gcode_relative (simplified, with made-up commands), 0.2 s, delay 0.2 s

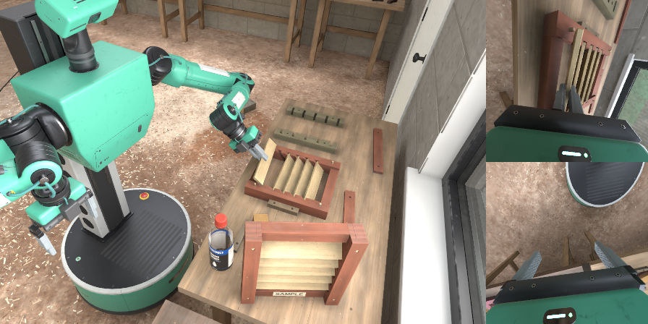R 313 -339 205, 0 0 -100, 0 100 0, 110. L 523 260 72, 68 19 -71, 70 9 70, 8. Base. Camera 866 -566 859, -34 66 -67, 87 48 4

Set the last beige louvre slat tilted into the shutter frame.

T2 G91 G1 X3.2 Y0.2 Z-4.2 A-1.1 B-0.3 C-1.0 S0.0
